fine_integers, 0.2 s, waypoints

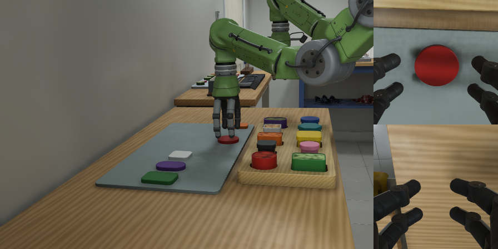R 343 -459 138, 0 0 -100, -1 100 0, 31, tips 18 -24 147, 18 24 146, -18 24 146, -18 -24 146. L 458 -64 44, -1 1 -100, 0 100 1, 77, tips 18 47 146, 18 -47 147, -18 -47 146, -18 47 147. Base. Camera 244 1045 342, 28 -93 -24, -96 -27 -5
34267,-45912,13790,-97,31377,-15,3148,1808,-2377,14670,1842,2371,14647,-1842,2409,14646,-1842,-2394,14626,45824,-6430,4417,30,-31316,-109,7726,1825,4664,14622,1842,-4662,14654,-1842,-4667,14617,-1842,4714,14660,0,0,0

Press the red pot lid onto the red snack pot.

34200,-45891,13811,-95,31375,-15,3204,1853,-2341,14676,1842,2404,14635,-1842,2420,14641,-1842,-2403,14620,45787,-6442,4081,10,-31403,-27,7747,1820,4680,14621,1842,-4695,14654,-1842,-4701,14617,-1842,4666,14662,3,-4,-1
